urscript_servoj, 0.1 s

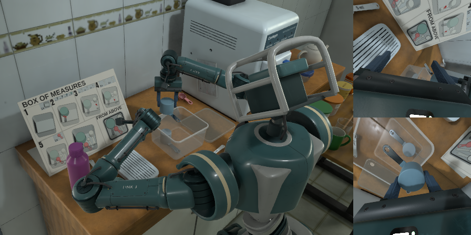R joints 90 5 -72 52 -101 104 -103, 579 -44 168, -1 1 -100, 53 85 0, 59. L joints 66 48 -62 124 43 -82 -64, 513 157 158, 70 -13 -71, 51 -61 61, 108. Torso joints 329. Base. Camera -354 658 956, 62 -51 -59, -59 -80 6
servoj([1.5657, 0.0890, -1.2548, 0.9006, -1.7631, 1.8159, -1.7911]) # right
rq_move(119) # right
servoj([1.1513, 0.8432, -1.0844, 2.1665, 0.7581, -1.4365, -1.1084]) # left
rq_move(4) # left
set_torso([0.329])
set_base([0.000, 0.000, 0.0000])

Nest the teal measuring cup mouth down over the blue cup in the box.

servoj([1.5671, 0.0860, -1.2573, 0.8991, -1.7642, 1.8182, -1.7907]) # right
rq_move(136) # right
servoj([1.1601, 0.8419, -1.0861, 2.1534, 0.8341, -1.5661, -1.0483]) # left
set_base([0.000, 0.000, -0.0002])
